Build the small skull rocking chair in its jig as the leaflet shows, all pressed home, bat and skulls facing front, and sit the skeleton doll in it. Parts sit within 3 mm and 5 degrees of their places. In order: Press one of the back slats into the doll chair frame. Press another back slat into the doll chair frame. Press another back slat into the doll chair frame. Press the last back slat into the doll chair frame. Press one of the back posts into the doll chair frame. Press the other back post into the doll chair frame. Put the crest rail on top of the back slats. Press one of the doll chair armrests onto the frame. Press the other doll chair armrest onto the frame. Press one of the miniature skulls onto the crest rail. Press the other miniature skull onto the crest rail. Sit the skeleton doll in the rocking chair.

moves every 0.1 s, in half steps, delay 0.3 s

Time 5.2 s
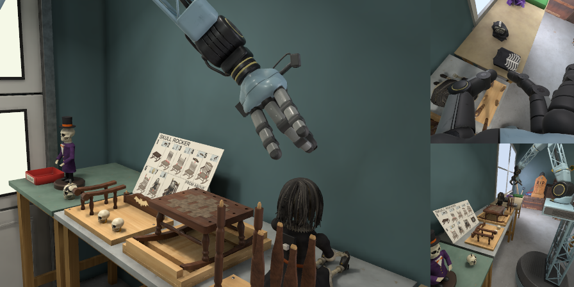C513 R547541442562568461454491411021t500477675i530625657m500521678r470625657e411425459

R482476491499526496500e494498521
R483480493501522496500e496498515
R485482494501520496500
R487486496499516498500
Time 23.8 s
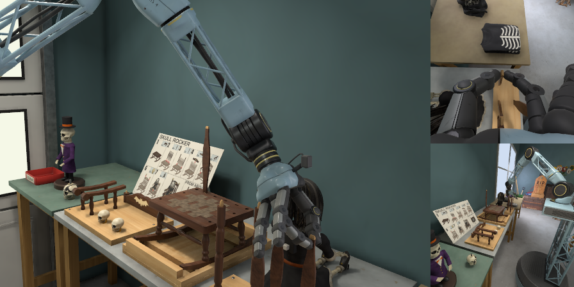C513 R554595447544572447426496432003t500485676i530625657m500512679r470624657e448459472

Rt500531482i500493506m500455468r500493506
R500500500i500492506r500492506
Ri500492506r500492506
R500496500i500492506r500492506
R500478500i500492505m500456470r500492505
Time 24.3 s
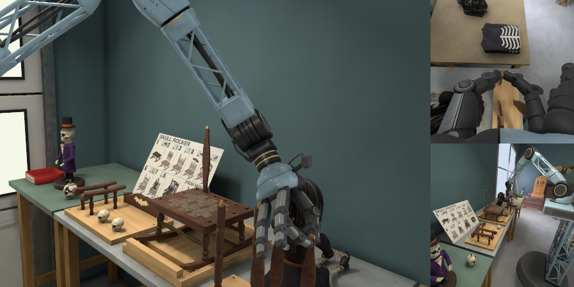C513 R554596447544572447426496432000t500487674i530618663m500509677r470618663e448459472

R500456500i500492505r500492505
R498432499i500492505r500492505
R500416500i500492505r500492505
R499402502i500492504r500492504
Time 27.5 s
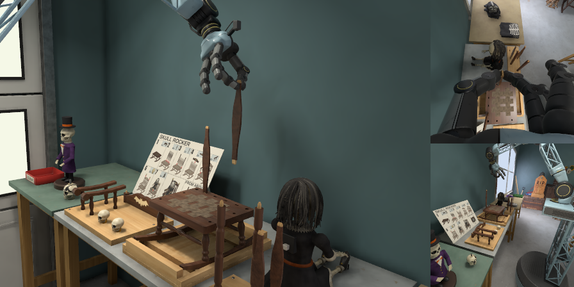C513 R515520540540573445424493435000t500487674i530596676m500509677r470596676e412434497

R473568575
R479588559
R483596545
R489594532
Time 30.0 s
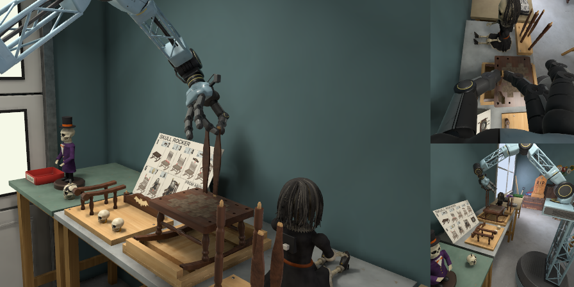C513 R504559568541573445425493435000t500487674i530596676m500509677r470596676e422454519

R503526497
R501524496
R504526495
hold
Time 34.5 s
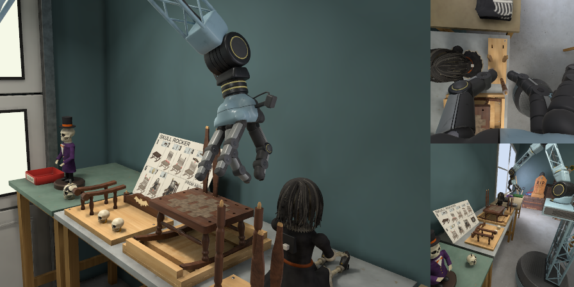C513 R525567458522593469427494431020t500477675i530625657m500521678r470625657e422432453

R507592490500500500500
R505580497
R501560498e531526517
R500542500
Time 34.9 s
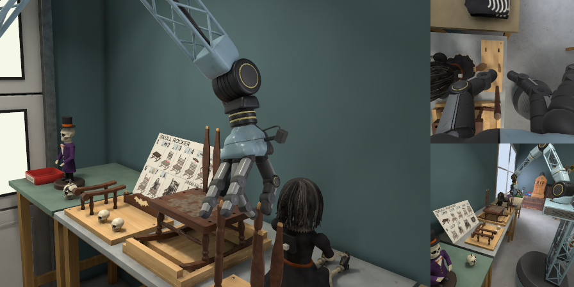C513 R527585449520594471428494431020t500477675i530625657m500521678r470625657e432441449

R499520502
hold
hold
hold
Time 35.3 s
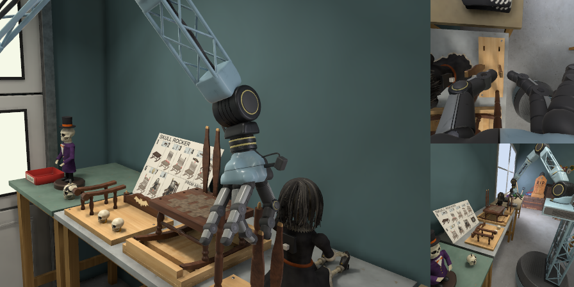C513 R528595449520594471428494431020t500477675i530625657m500521678r470625657e437445451

R499500502
hold
hold
hold
Rt500502500m500497500
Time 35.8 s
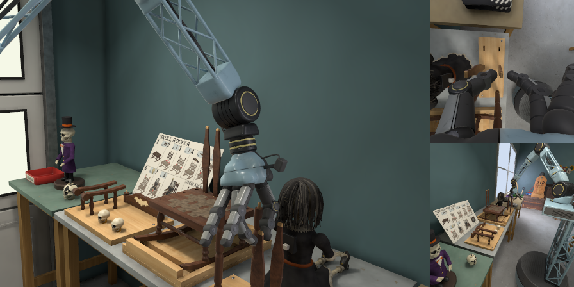C513 R527595449520594471428494431020t500477675i530625657m500521678r470625657e437445451

R501500498t500504500m500495500
hold
Rt500504500m500495500
Rt500504500m500495500
Rt500504500m500495500
Rt500504500m500495500
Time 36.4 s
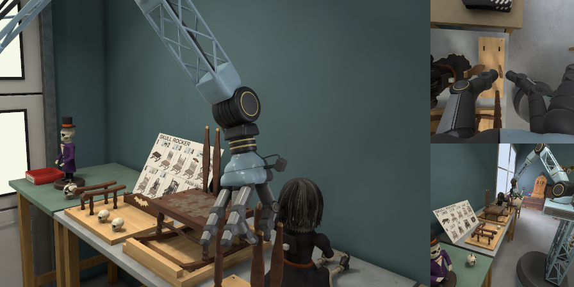C513 R528595449520594471428494431013t500480675i530625657m500516678r470625657e437445451

Rt500504500m500495500
Rt500499500m500499499
Rt500511495i500497503m500482491r500497503
Rt500522489i500493506m500465479r500493506
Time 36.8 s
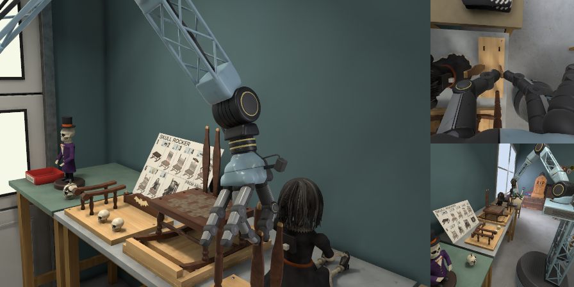C513 R528595449520594471428494431004t500484675i530625657m500511678r470625657e437445451

Rt500531482i500493506m500456469r500493506
Rt500530483i500492506r500492506
Ri500492506m500457470r500492506
Ri500492506r500492506
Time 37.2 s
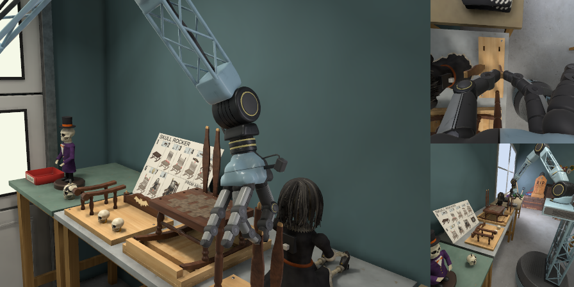C513 R528595449520594471428494431000t500486675i530620661m500509677r470620661e437445451

Ri500492505r500492505
Ri500492505r500492505
Ri500493504r500493504
Ri500493504r500493504
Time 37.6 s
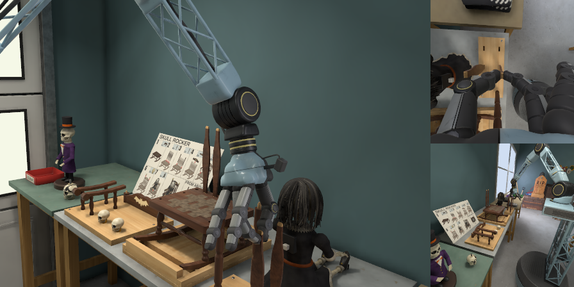C513 R528595449520594471428494431000t500487674i530611668m500509677r470611668e437445451

hold
Ri500495503r500495503
hold
hold
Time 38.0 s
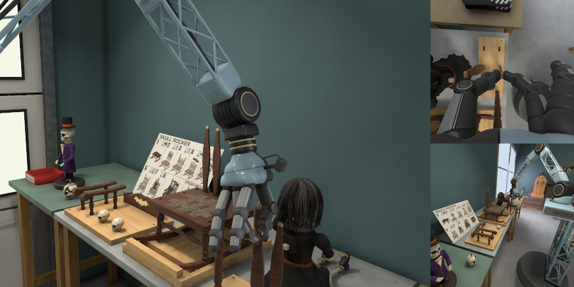C513 R528595449520594471428494431000t500487674i530602673m500509677r470602673e437445451

R500480500
R500458500
R499434502
R499420502
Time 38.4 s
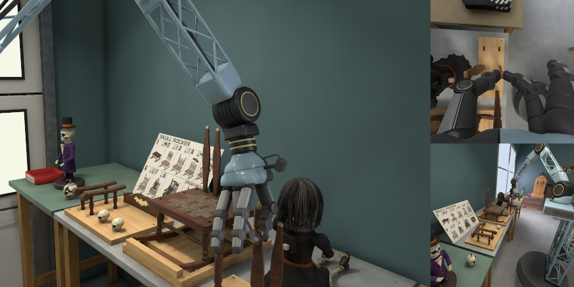C513 R528595449520594471428494431000t500487674i530599675m500509677r470599675e436445451

R500406500
R501398498
R500394500
R500394500
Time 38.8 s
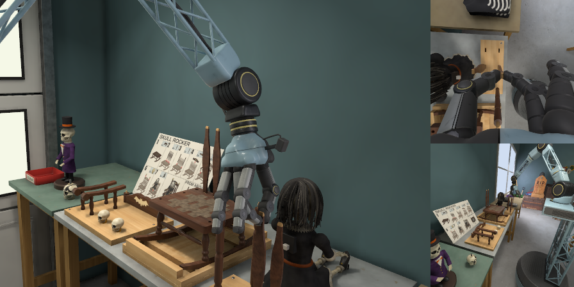C513 R528580449520593471428494431000t500487674i530599675m500509677r470599675e428437448

R500394500
R501394498
R500394500
R499394504
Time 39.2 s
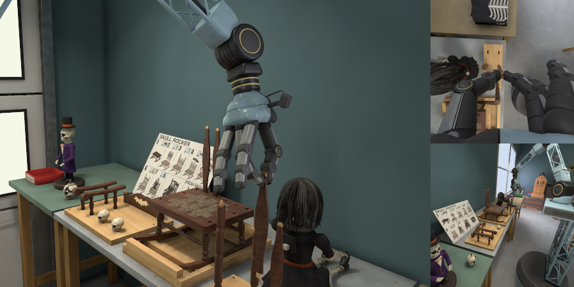C513 R528557449521593471428495431000t500487674i530599675m500509677r470599675e417429447

R498396514
R497406532
R495432563
R492458589
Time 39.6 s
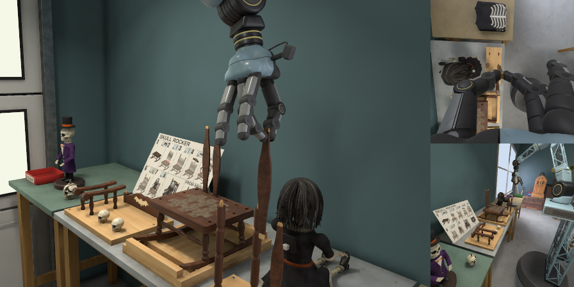C513 R527534450520594471428495431000t500487674i530599675m500509677r470599675e408424447

R490482603498502501500
R487496606
R487502606499500502500
R487500604
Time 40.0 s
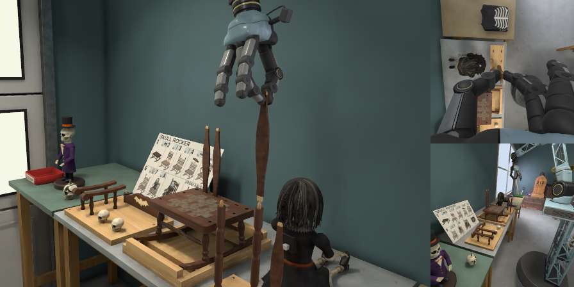C513 R526520465520594471427494431000t500487674i530599675m500509677r470599675e406423453

R489500607
R489500607499502502500
R487502606
R489500607e519516549
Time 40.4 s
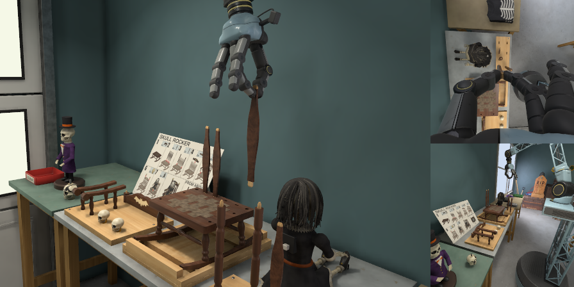C513 R523520488519593470427493432000t500487674i530599675m500509677r470599675e410425460

R487500606
R487500606500500500500
R487500604499500502500
R489502605
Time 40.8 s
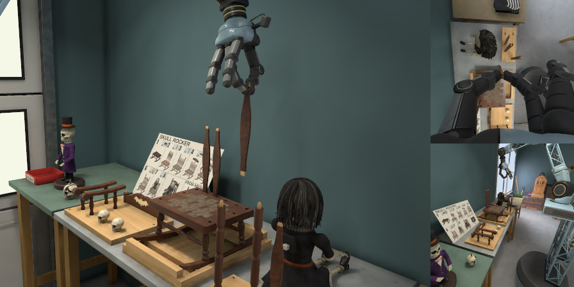C513 R521520511518593469427492433000t500487674i530599675m500509677r470599675e415429471

R487512604500500500500
R486526600
R486548587500500500500
R486570573
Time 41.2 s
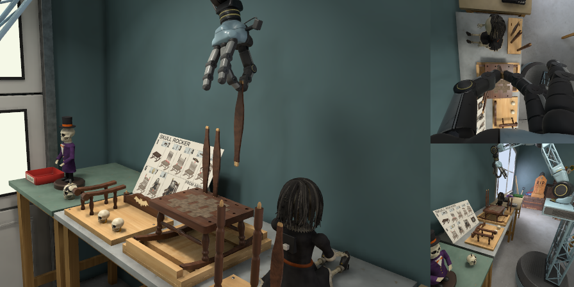C513 R518521534517593469426491433000t500487674i530599675m500509677r470598675e421435482

R487588554500500500500
R488594542
R489588530
R493578519
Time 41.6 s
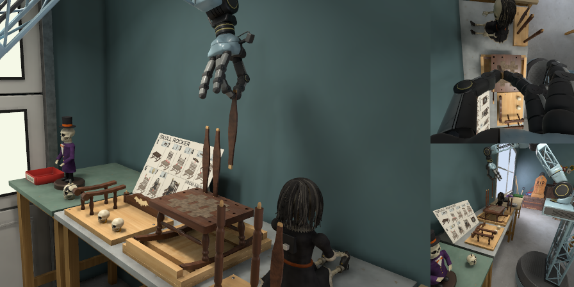C513 R515533552517593468426491433000t500487674i530599675m500509677r470598675e427443492

R497560510
R499540502
R500520500
hold
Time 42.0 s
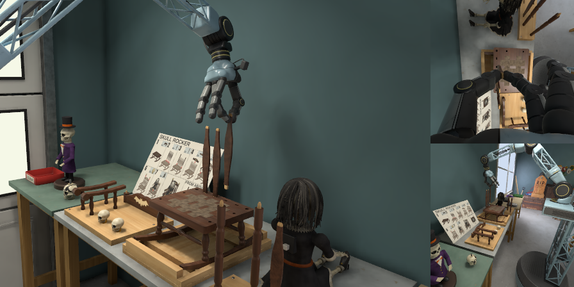C513 R513551558517593468426490433000t500487674i530598675m500509677r470598675e431449497

hold
hold
hold
R502504501
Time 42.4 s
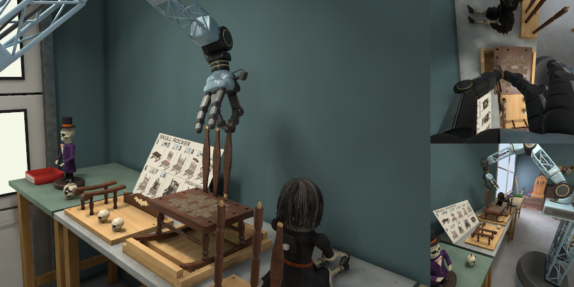C513 R513555558517593468426491433000t500487674i530599675m500509677r470598675e432450497

R501510502
R501512502
R500510500
R500508500
R500508500
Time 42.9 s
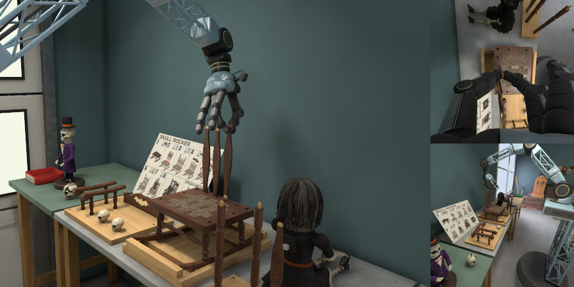C513 R513557559517593468426491433000t500487674i530599675m500509677r470598675e433450497

R500510500
R500508500
R501504498
hold
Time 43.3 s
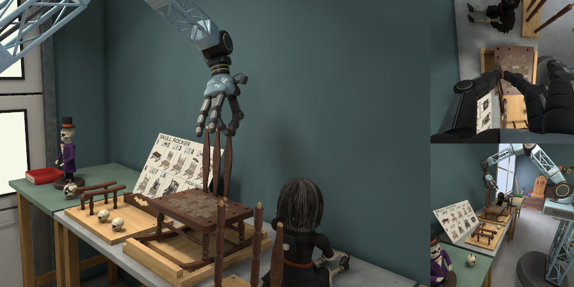C513 R513559559517593468426491433000t500487674i530599675m500509677r470598675e433451498

hold
hold
R500508500
R500516500
R500520500
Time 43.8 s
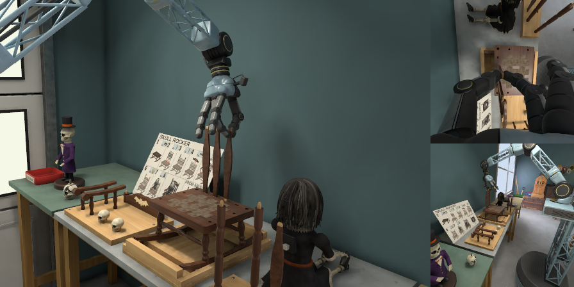C513 R514559559517593468426491433000t500487674i530599675m500509677r470598675e433451498

R501518498
R501526496
R503530497
R503530497
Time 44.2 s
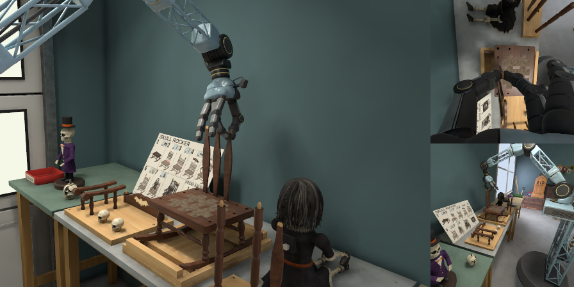C513 R513561559517593468426491433000t500487674i530599675m500509677r470598675e434452498

hold
hold
hold
hold
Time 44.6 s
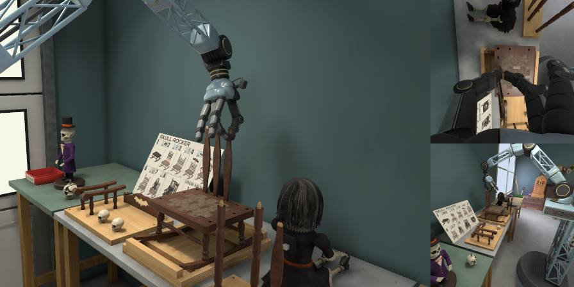C513 R514562559518593469426491433000t500488673i530599675m500509676r470598675e434452498

R500516500
R500504500
R500498500
R500494500
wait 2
